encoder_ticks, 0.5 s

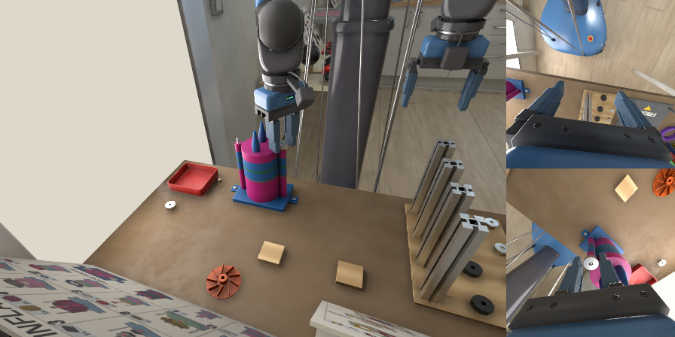R joints -19 -8 109 0 -102 147, 368 -114 165, 0 0 -100, 79 -61 0, 32. L joints -19 -35 137 0 -102 19, 212 171 213, 0 0 -100, 0 100 0, 94. Torso joints 822. Base. Camera 830 22 462, -73 -33 -60, -36 93 -8
1827,1959,3292,2049,890,3722,32,1836,1648,3606,2048,891,2260,94,822,0,0,2048

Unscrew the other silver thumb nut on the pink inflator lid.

1829,1958,3293,2049,891,3720,20,1835,1647,3606,2048,891,2261,94,822,0,0,2048
